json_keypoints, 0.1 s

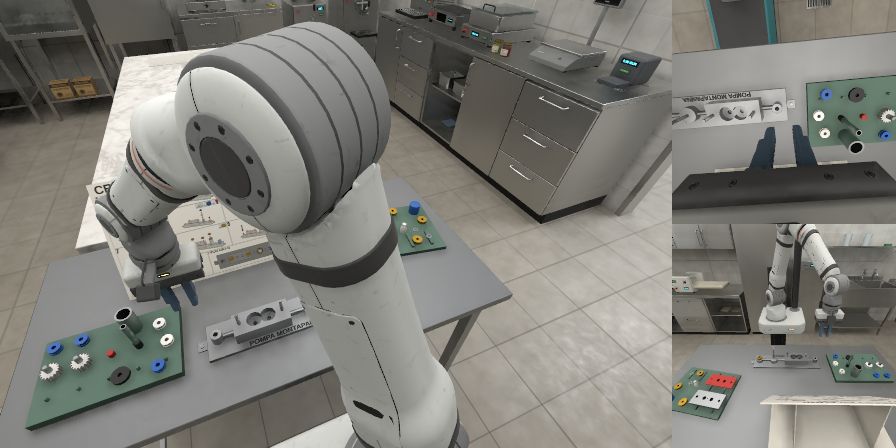R 427 256 193, 0 0 -100, 0 100 0, 22. Base. Camera 1 119 715, 68 -27 -68, -37 -93 0
{"arm": {"points": [427.1, 256.6, 313.5, 426.8, 235.2, 193.6, 426.8, 276.8, 193.4]}, "base": [0.0, 0.0, 0.000]}

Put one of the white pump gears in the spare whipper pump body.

{"arm": {"points": [440.4, 308.4, 295.3, 440.3, 287.9, 175.2, 440.3, 329.6, 175.3]}}
